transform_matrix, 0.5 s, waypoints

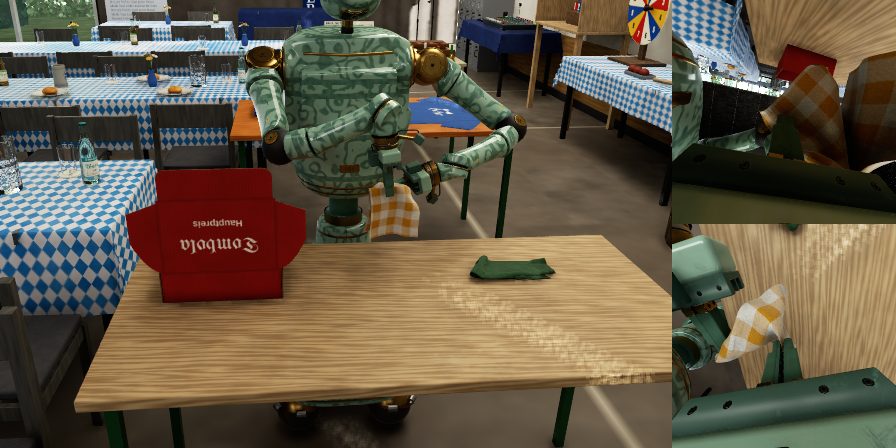R 404 72 1018, -1 11 -99, 100 8 0, 3. L 315 73 989, 9 -96 -26, 100 9 0, 0. Base. Camera 1884 -217 1582, -91 9 -40, 10 99 0
right matrix: -0.080 0.997 -0.013 0.404 0.991 0.081 0.107 0.072 0.108 -0.004 -0.994 1.018; gripper: 0.003
left matrix: -0.024 0.996 0.087 0.315 0.261 0.090 -0.961 0.073 -0.965 0.000 -0.262 0.989; gripper: 0.000
base: 0.000 0.000 0.000

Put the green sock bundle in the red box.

right matrix: -0.081 0.997 -0.013 0.403 0.991 0.082 0.107 0.072 0.108 -0.004 -0.994 1.026; gripper: 0.000
left matrix: -0.023 0.996 0.086 0.362 0.259 0.089 -0.962 0.077 -0.966 0.000 -0.260 0.902
